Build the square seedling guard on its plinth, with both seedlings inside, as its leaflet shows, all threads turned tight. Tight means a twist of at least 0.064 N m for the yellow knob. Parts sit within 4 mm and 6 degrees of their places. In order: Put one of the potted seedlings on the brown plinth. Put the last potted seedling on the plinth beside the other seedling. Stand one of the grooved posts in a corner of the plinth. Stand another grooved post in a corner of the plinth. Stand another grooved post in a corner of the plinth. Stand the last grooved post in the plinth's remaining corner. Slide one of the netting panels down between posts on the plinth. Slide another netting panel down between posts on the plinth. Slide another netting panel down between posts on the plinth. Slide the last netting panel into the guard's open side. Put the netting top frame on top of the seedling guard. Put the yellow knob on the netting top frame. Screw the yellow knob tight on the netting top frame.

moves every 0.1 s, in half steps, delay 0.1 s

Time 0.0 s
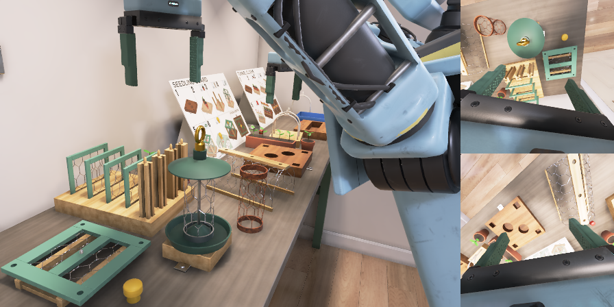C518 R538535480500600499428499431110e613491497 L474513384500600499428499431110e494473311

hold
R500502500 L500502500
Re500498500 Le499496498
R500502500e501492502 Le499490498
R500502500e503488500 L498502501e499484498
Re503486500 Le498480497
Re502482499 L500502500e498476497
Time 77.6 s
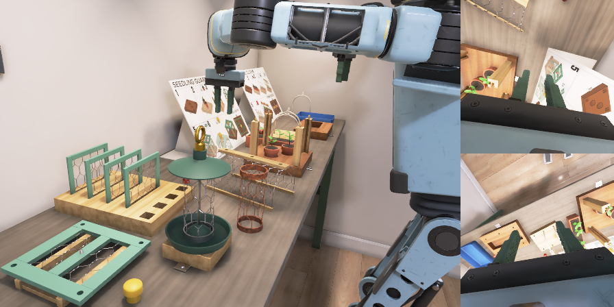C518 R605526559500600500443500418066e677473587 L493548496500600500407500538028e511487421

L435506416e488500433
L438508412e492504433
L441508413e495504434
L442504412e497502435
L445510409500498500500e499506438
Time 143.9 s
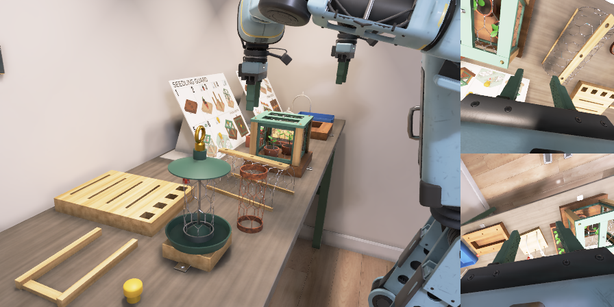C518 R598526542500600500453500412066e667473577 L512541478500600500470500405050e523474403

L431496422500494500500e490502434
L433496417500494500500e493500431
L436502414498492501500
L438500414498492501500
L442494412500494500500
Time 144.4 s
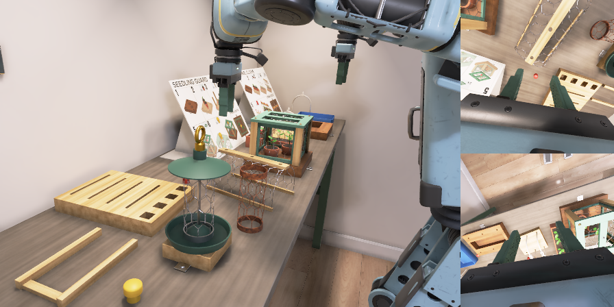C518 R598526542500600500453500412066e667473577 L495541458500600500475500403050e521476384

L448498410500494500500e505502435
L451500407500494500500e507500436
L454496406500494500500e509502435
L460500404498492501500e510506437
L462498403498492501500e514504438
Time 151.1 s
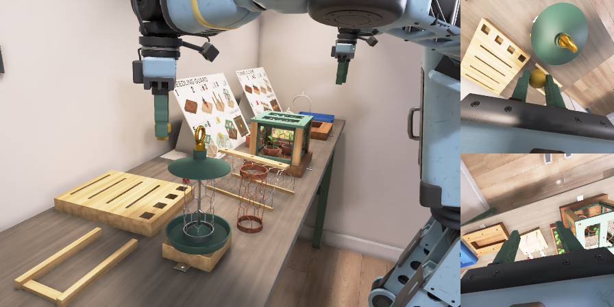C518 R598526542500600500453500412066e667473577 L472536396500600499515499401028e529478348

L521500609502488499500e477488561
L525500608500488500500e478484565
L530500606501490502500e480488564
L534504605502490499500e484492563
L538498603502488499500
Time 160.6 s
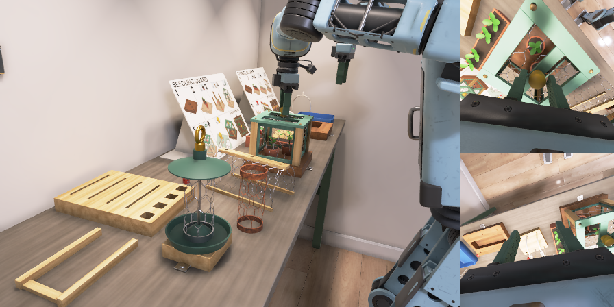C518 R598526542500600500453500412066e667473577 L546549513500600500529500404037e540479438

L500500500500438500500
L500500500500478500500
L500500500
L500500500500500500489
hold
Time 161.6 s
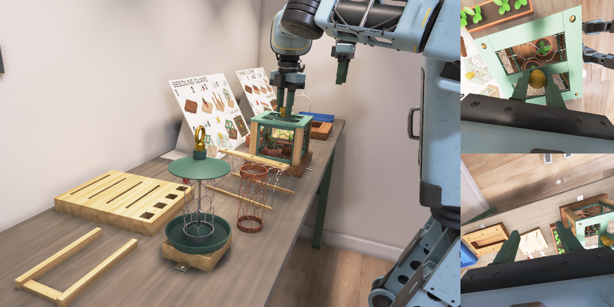C518 R598526542500600500453500412066e667473577 L546549513500600500557500418028e540478438

L500500500500602500500
L500500500500604500500e497510497
L500500500500606500500
L500500500500606500500
L499502498500606500500e497508499
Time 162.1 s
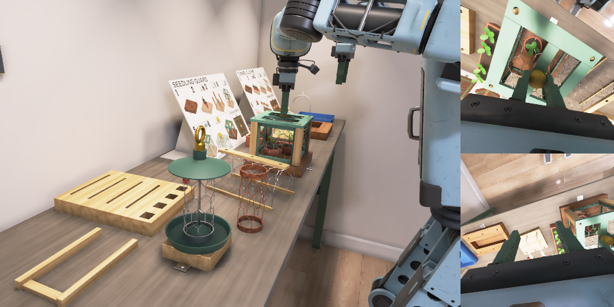C518 R598526542500600500453500412066e667473577 L546549513500600500465500406028e539482438

L500500500500606500500
L500500500501606502500
L500502500501606502500e497506499
L500500500500606500500
L500500500500606500500
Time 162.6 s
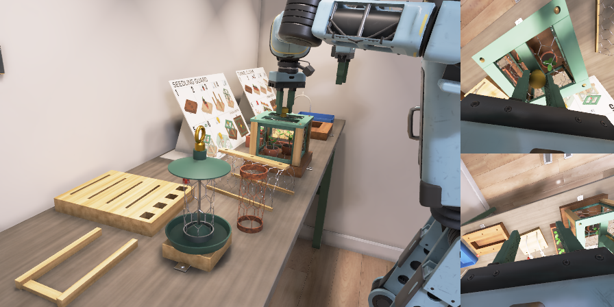C518 R598526542500600500453500412066e667473577 L546549513500600500402500480028e539484437

L500500500500606500500e500506500
L500500500500606500500
L500502500500606500500
L500502500501606502500e498504501
L500502500501606502500
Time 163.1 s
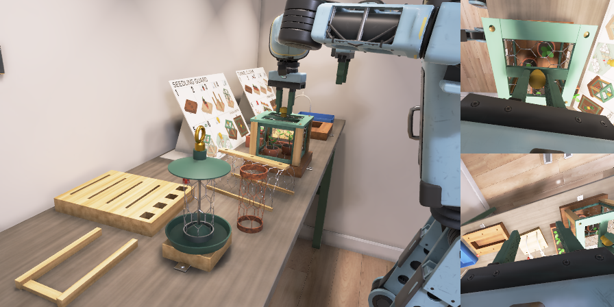C518 R598526542500600500453500412066e667473577 L546549513500600500430500572028e538486437

L500500500500606500500
L500500500500606500500e500504500
L500502500501606502500
L500502500501606502500
L500500500500606500500e500502500
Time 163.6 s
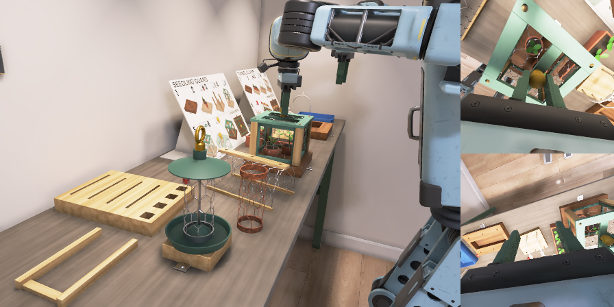C518 R598526542500600500453500412066e667473577 L546549513499600500523500597028e538487437

L500500500500606500500
L500502500500606500500
L499502498500606500500e500504500
L500502500500598500500
L500502500500560500500
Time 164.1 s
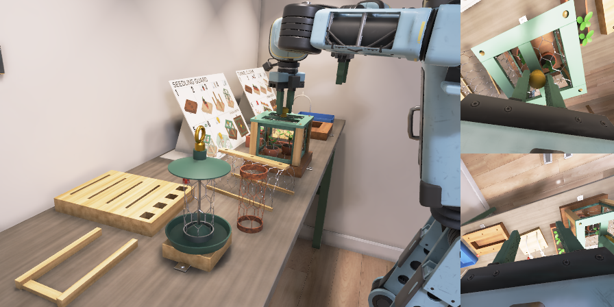C518 R598526542500600500453500412066e667473577 L546549513500600500594500533028e538488437

L500500500500522500500
hold
hold
L500500500500498500509
hold
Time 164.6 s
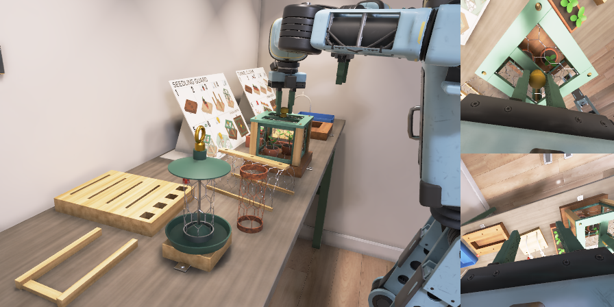C518 R598526542500600500453500412066e667473577 L546549513500600500599500516028e538489437

hold
hold
L500500500500492500500
L500500500500456500500
L500500500500416500500e498494501
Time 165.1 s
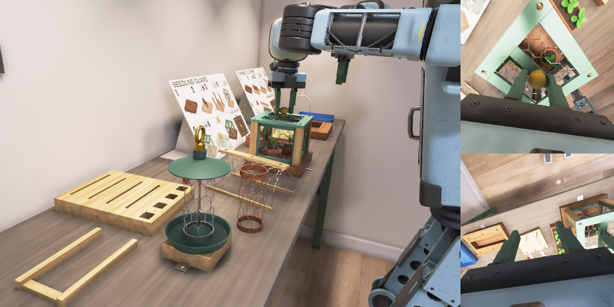C518 R598526542500600500453500412066e667473577 L546549513500600500597500523037e538489437

L500500500500398500500
L500500500500394500500
L500500500500394500500e503492501
L500502500500394500500
L500500500500394500500
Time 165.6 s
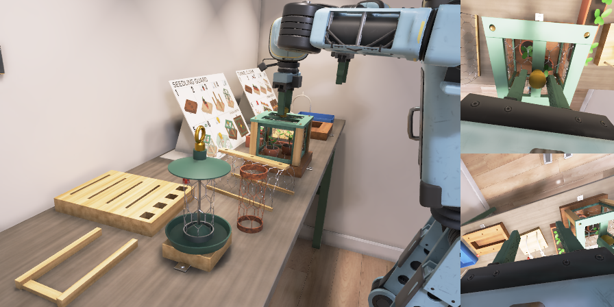C518 R598526542500600500453500412066e667473577 L545549513500600500537500593037e538487437

L502502499499394498500e501494502
L500500500499394498500
L500498500500394500500
L500498500500394500500e501492502
L500500500500394500500
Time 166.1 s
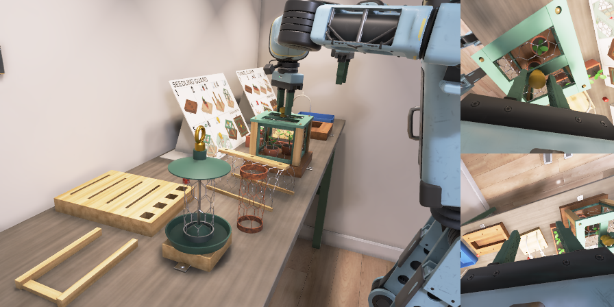C518 R598526542500600500453500412066e667473577 L546549513500600500433500575037e538485437

L500500500500394500500
L500500500500394500500e503492501
L500500500499394498500
L500500500499394498500
L500502500500394500500e503490501
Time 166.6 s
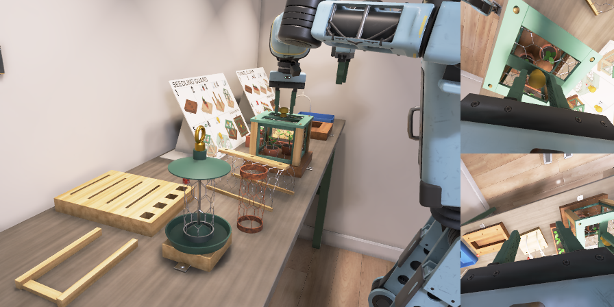C518 R598526542500600500453500412066e667473577 L546549513500600500400500494037e538484437

L500500500500394500500
L500498500500394500500
L500500500500394500500e503490501
L500500500500394500500
L500500500500394500500e503488501
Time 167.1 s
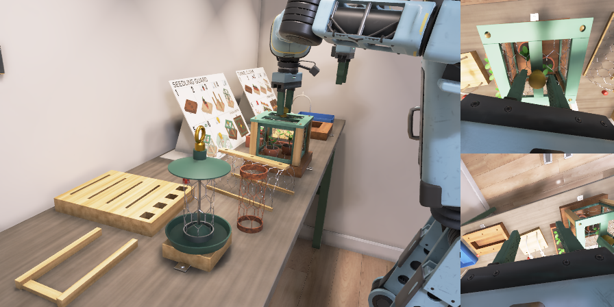C518 R598526542500600500453500412066e667473577 L546549513499600500452499412037e539481438

L500500500502394499500
L500500500502394499500
L500500500499394498500e505486502
L500500500499400498500
L500498500500438500500
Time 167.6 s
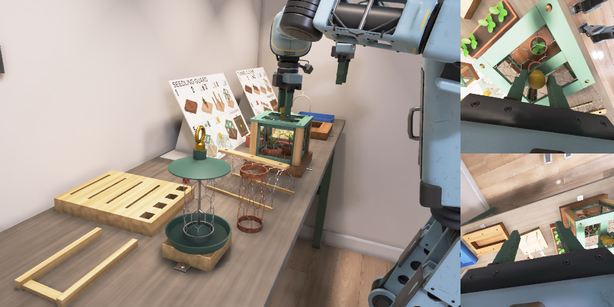C518 R598526542500600500453500412066e667473577 L546549513500600500547500412037e540478438

L500500500500478500500
hold
L500500500500500500489
hold
hold
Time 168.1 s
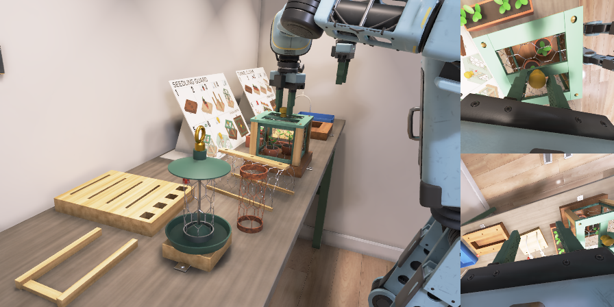C518 R598526542500600500453500412066e667473577 L546549513500600500563500422028e540478438

hold
L500500500500508500500
L500500500500546500497
L500500500501584502500
L500500500501602502500e497508499
